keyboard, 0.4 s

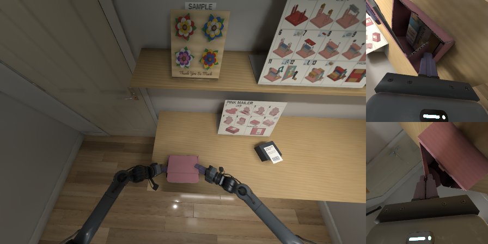R 89 828 98, -81 32 49, 1 84 -53, 6. L -106 857 89, 63 75 21, -70 66 -26, 0. Base. Head 0 63. Camera 945, 0 89 45, 100 0 0

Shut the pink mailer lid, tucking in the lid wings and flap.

R> x6 L> a32 r40 s15 i3 e1 j2
